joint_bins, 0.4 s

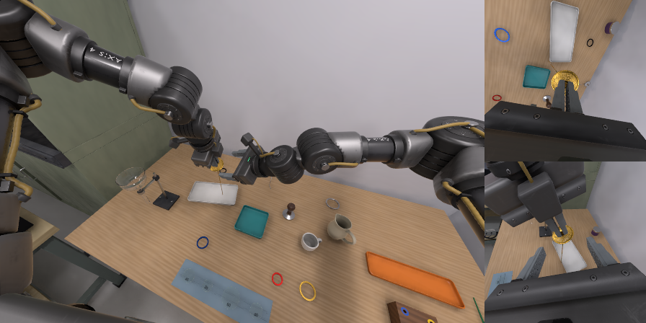R joints 95 17 -98 115 -27 -30 91, 522 114 347, 42 77 -48, 90 -30 30, 80. L joints 129 22 -126 120 -54 0 -93, 538 171 335, 38 -4 -92, 92 -9 38, 4. Torso joints 768. Head 9 41. Camera 134 12 712, 74 11 -66, 15 -99 0

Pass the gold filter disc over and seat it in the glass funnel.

143 153 134 161 114 129 147 185 145 152 130 135 107 144 113 1 128 128 128
